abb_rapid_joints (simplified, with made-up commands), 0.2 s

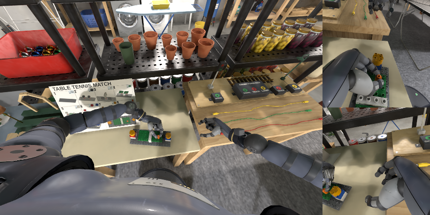R joints 36 68 -77 118 51 -9 65, 408 -135 892, -12 73 -67, 99 16 0, 32, tips 16 14 124, 15 79 125, 7 44 74, -10 40 66, -21 39 60. L joints 31 45 -64 92 111 -54 -29, 351 85 816, -61 -38 -69, -52 85 -1, 2, tips 16 -35 124, 16 -59 125, 7 -45 63, -10 -43 56, -22 -42 51. Torso joints 755. Camera 120 15 1454, 55 12 -83, 22 -98 0
T_ROB_R: MoveAbsJ [35.8,68.4,-76.8,117.8,50.5,-9.2,65.2], v10, fine, tool0;
T_ROB_R: g_MoveTo 32.1;
T_ROB_R: Set_thumb [15.6,14.1,124.4];
T_ROB_R: Set_index [15.3,78.9,125.4];
T_ROB_R: Set_middle [6.6,43.5,74.0];
T_ROB_R: Set_ring [-9.6,40.1,66.1];
T_ROB_R: Set_little [-21.0,38.8,59.9];
T_ROB_L: MoveAbsJ [30.8,44.8,-64.4,91.6,111.0,-54.0,-29.1], v10, fine, tool0;
T_ROB_L: g_MoveTo 2.3;
T_ROB_L: Set_thumb [15.8,-35.1,123.8];
T_ROB_L: Set_index [15.9,-59.4,125.0];
T_ROB_L: Set_middle [6.8,-45.4,62.7];
T_ROB_L: Set_ring [-9.8,-43.4,55.6];
T_ROB_L: Set_little [-21.9,-41.6,50.9];
Set_torso [754.6];

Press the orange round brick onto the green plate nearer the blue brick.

T_ROB_R: Set_thumb [15.7,13.8,124.4];
T_ROB_R: Set_index [15.3,79.8,125.4];
T_ROB_R: Set_middle [6.6,43.5,74.1];
T_ROB_R: Set_ring [-9.7,39.7,66.6];
T_ROB_R: Set_little [-20.7,38.7,59.9];
T_ROB_L: MoveAbsJ [30.8,44.6,-64.3,91.2,111.0,-54.1,-29.2], v10, fine, tool0;
T_ROB_L: g_MoveTo 0.0;
T_ROB_L: Set_thumb [19.5,-58.9,113.8];
T_ROB_L: Set_index [20.0,-36.3,115.0];
T_ROB_L: Set_middle [6.8,-44.5,63.2];
T_ROB_L: Set_ring [-9.9,-43.7,55.4];
T_ROB_L: Set_little [-21.6,-41.6,50.9];
